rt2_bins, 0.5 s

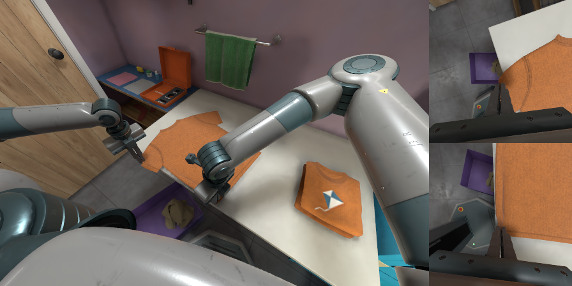R 301 80 30, 0 0 -100, 91 -41 0, 4. L 361 449 30, 0 0 -100, 91 -41 0, 4. Base. Head 18 50. Camera 127 27 569, 61 20 -77, 31 -95 0

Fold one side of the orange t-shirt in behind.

0 125 130 128 128 128 128 249 124 130 128 128 128 128 250 128 128 128 128 128
